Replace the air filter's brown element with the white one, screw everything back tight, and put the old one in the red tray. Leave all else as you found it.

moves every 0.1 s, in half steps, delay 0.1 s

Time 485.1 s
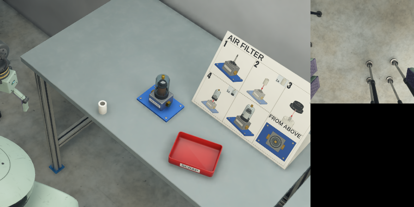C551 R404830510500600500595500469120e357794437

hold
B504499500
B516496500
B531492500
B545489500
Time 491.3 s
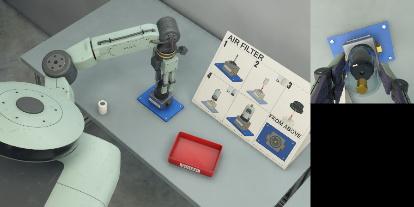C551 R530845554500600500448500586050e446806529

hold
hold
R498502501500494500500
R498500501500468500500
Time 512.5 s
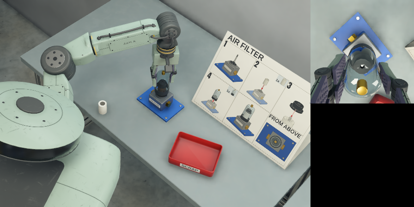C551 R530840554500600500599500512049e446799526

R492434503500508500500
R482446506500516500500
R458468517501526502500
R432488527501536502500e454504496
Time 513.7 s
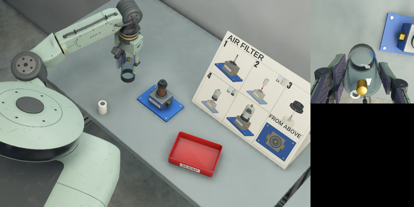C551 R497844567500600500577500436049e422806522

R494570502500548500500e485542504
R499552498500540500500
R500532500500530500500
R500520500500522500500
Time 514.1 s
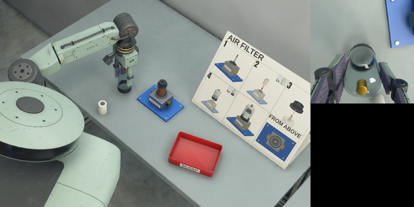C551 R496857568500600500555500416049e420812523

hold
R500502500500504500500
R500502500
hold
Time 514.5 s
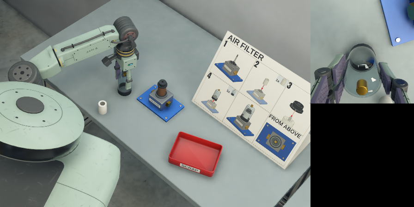C551 R496859568500600500546500411049e419814523

R500502500500500500511
hold
hold
hold
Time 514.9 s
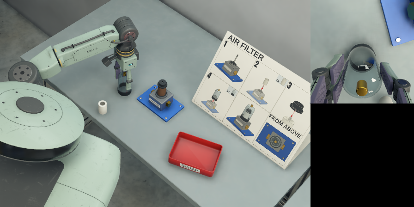C551 R496860568500600500546500411057e419815523

R500496500500506500500
R500484500500536500500
R500466500500570500500e503480498
R500442500500592500500e507450492
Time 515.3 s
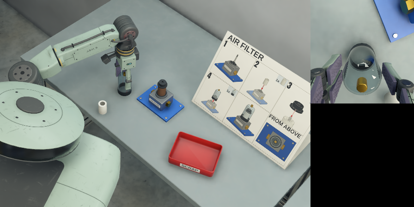C551 R496858568500600500529500404060e419815523

R503424498500604500500e512448493
R515424493500610500500e519454495
R531438488500610500500e530458500
R555456480500610500500e542474508
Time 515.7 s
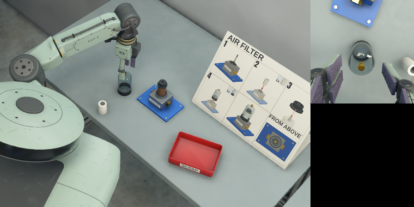C551 R499842566500600500447500415060e424803522

R575472470500612500500e555494518
R587490465500612500500e564508524
R590498463500614500500e566496517
R586500464500612500500e560486509
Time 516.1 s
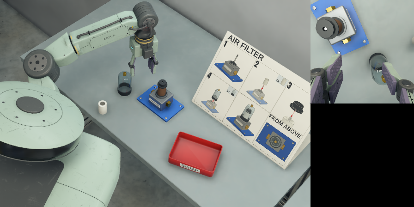C551 R514838561500600500404500471060e433802525

R577500468500610500500e559496510
R556508477500608500500e543516513
R539520485500610500500e530526512
R519524492499604498500e512526509
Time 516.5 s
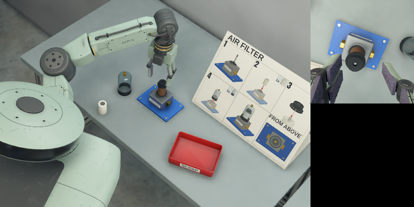C551 R528839555499600500413499549060e445802527

R508522497499590498500
R500514500502552499500
R500506500502520499500
R498500501
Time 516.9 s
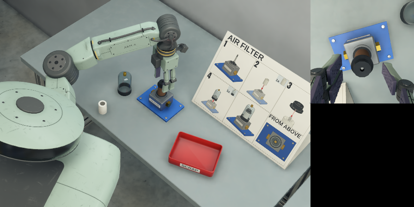C551 R530843554500600501449500586060e447807529

hold
R500500500500500500460
R500500500500500500460
R500500500500500500460
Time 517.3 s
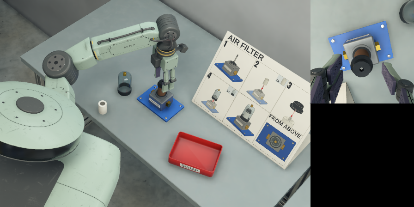C551 R530843554500600500449500586057e447807529

R500500500500498500462
hold
hold
hold
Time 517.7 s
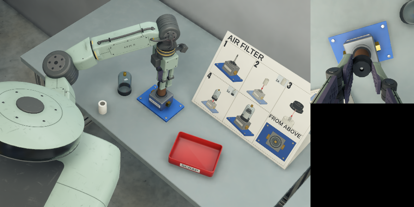C551 R530843554500600500449500586025e447807529

hold
hold
hold
R498500501500496500500
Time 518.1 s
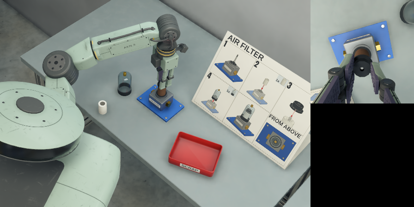C551 R530843554500600500449500586024e447807529

R498500501500464500500
R497500500500428500500e498486497
R497500500498404501500
R499500498498390501500e497478492
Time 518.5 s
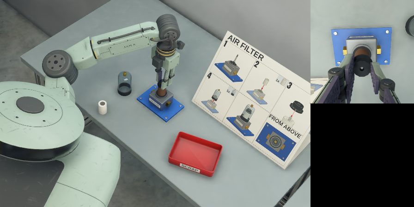C551 R530843554500600500423500564024e446806529

R499500498500386500500
R499500498500386500500e497476492
R499500498500386500500
R499500498500386500500e495474491
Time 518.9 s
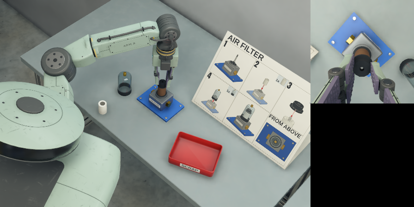C551 R530843554500600500401500488024e446802528

R499500498500388500500
R499500498500388500500e500472490
R500500497500388500500
R500500497500386500500e501472489
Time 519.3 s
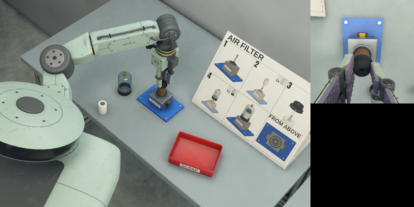C551 R530843554500600500441500419024e445797526

R502500499500388500500e500492497
R500500500500388500500
R500500500500386500500
R500500500500386500500e501504502
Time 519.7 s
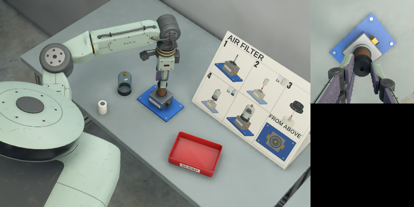C551 R530843554500600500519500402024e445794525

R500500500500386500500
R500500500500388500500e501502502
R500500500500388500500
R501500502500384500500
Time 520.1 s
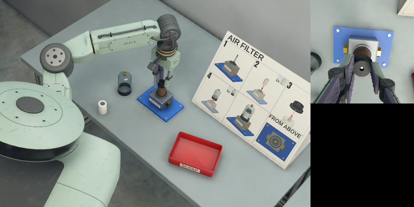C551 R530843554500600500585500447024e445794525

R501500502500388500500e501506502
R498500501500390500500
R498500501500396500500
R498500501500410500500e497506502
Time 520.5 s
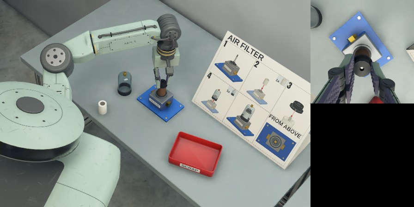C551 R530843554500600500594500534024e446793524

R498500501500446500500
R498500501500480500500
hold
hold
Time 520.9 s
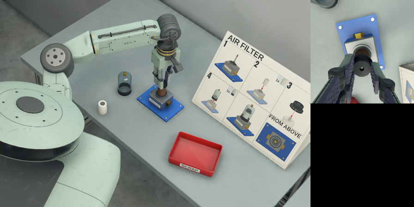C551 R530843554500600500583500556024e446795525

R498500501500500500510
hold
hold
hold
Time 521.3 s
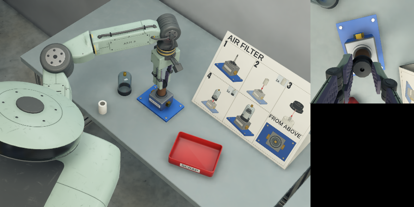C551 R530843554500600500583500556032e445795525

R502500499500506500500
R502500499500524500500
R500500500500548500500
R500500500500574500500
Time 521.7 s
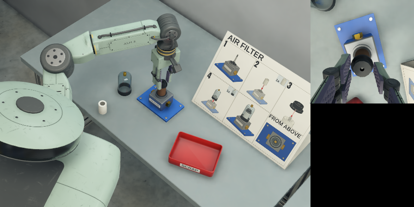C551 R530842554500600500591500541034e446796526

R502500499500594500500
R502500499500604500500e501522507
R500500500500610500500
R499500498500612500500e502520506
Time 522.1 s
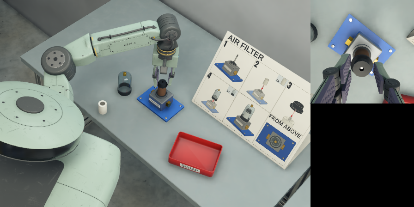C551 R530842554500600500595500470034e446801527

R499500498500614500500
R500500500500612500500e502518506
R500500500500612500500e499494498
R500502500500614500500e498488497
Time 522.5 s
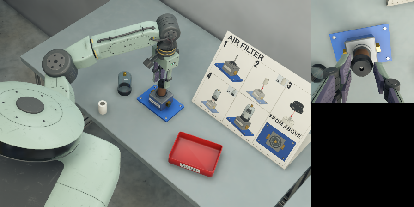C551 R530842554500600500542500409034e446804528

R497500500500614500500
R500500500500612500500e500500500
R500500500500614500500e499488496
R500500500500616500500
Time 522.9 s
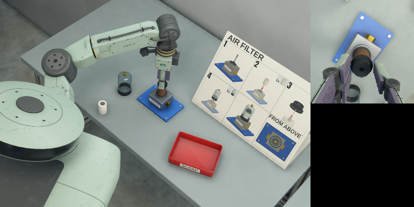C551 R530843554500600500462500408034e446803528

R500500500500614500500e501514504
R498502501500614500500e499494498
R498500501500612500500e496486495
R500498500500614500500
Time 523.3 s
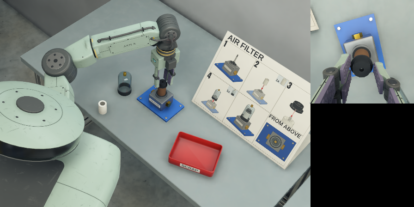C551 R530843554500600500406500467034e446803528

R501500502500612500500e502510503
R501502502500610500500e498492497
R498500501500600500500
R500498500500584500500e497502500
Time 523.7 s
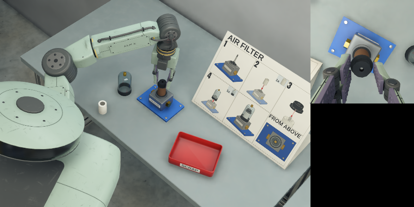C551 R530843554500600500406500535034e446803528

R500500500500564500500
R500500500500536500500
hold
hold
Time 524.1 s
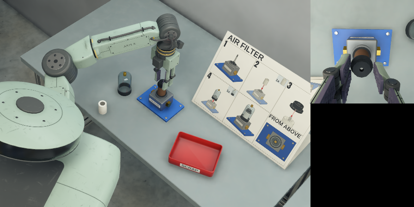C551 R530842554500600500427500568034e446805528

R500500500500500500482
hold
hold
hold
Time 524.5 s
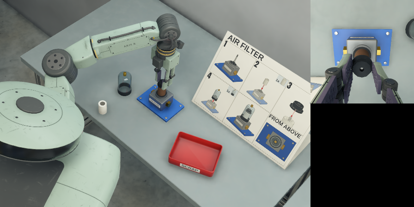C551 R530842554500600500427500568026e446805528

hold
hold
R500500500500492500500
R500500500500462500500
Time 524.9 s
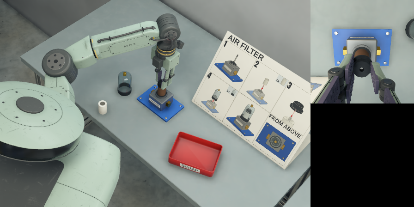C551 R530842554500600500426500568024e446805528

R500500500500430500500e496486495
R500500500500404500500
R500500500500394500500e497478492
R500500500500390500500
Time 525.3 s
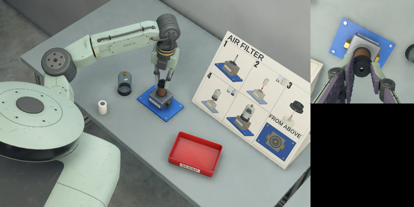C551 R530842554500600500402500520024e446803528

R500500500500386500500e495474491
R500500500500386500500
R500500500501386502500e499472488
R500500500501388502500
